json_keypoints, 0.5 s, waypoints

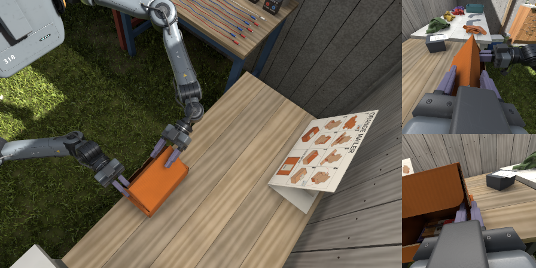R 621 -122 103, 99 -5 -13, -6 -100 -2, 13. L 643 27 162, 5 -94 -33, -99 0 -15, 57. Base. Camera 884 -200 1025, -20 41 -89, 79 61 10
{"right": {"points": [502.3, -115.2, 117.8, 622.1, -105.0, 103.1, 620.2, -138.1, 102.3]}, "left": {"points": [637.2, 139.8, 202.0, 605.0, 26.8, 156.5, 681.3, 26.8, 167.8]}, "base": [0.0, 0.0, 0.000]}

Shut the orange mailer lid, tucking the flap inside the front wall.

{"right": {"points": [430.8, -154.5, 128.1, 549.4, -135.8, 110.7, 550.3, -171.5, 116.2]}, "left": {"points": [615.4, 141.7, 181.9, 595.5, 29.1, 130.2, 663.6, 28.8, 156.2]}, "base": [0.1, 0.0, 0.000]}
